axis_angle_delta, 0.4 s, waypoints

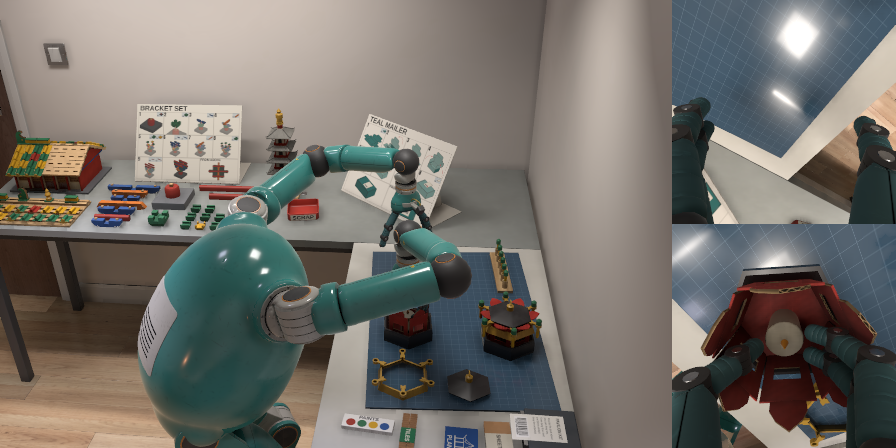R 441 -34 831, 0 0 -100, 57 -82 0, 36, tips 0 -27 145, 12 27 147, -12 26 146. L 541 186 918, 1 0 -100, -100 -9 -1, 126, tips 0 75 146, 12 -74 147, -12 -74 147. Base. Camera -265 -1457 2008, 29 82 -50, 93 -36 -3

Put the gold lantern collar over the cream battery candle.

right position: 0.0 0.0 9.0; rotation: 0.98 -0.08 0.16 0.1; gripper: 3.7; thumb: 0.0 0.0 0.0; index: 0.0 0.0 0.0; middle: 0.0 0.1 0.0
left thumb: 0.0 0.0 0.0; index: 0.0 -0.1 0.0; middle: 0.0 -0.1 0.0
base: 0.0 0.0 0.0
